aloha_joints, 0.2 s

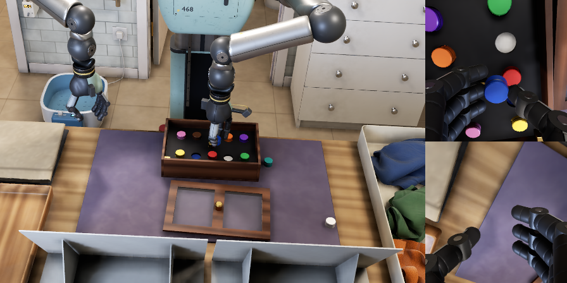R joints 119 69 -122 129 -80 5 28, 397 -339 184, 0 0 -100, -50 87 0, 35, tips 0 -27 145, 23 26 147, 0 26 147, -23 25 147. L joints 100 18 -111 117 -70 1 -10, 406 46 119, -1 0 -100, 95 -30 -1, 23, tips 0 21 146, 23 -18 147, 0 -19 147, -23 -18 147. Torso joints 767. Base. Camera 1822 -46 1314, -76 4 -65, 1 100 6
[1.739, 0.308, -1.937, 2.036, -1.214, 0.016, -0.173, 0.18, 0.000, 0.021, 0.146, 0.023, -0.018, 0.147, 0.000, -0.019, 0.147, -0.023, -0.018, 0.147, 2.076, 1.204, -2.121, 2.256, -1.397, 0.083, 0.491, 0.28, 0.000, -0.027, 0.145, 0.023, 0.026, 0.147, 0.000, 0.026, 0.147, -0.023, 0.025, 0.147, 0.767, 0.000, 0.000, 0.000]

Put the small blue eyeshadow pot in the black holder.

[1.738, 0.172, -1.969, 1.905, -1.162, 0.043, -0.253, 0.07, 0.000, 0.015, 0.144, 0.023, -0.018, 0.147, 0.000, -0.009, 0.143, -0.023, -0.018, 0.147, 2.078, 1.202, -2.119, 2.258, -1.400, 0.087, 0.494, 0.28, 0.000, -0.027, 0.145, 0.023, 0.026, 0.147, 0.000, 0.026, 0.147, -0.023, 0.026, 0.147, 0.766, 0.000, 0.000, -0.001]
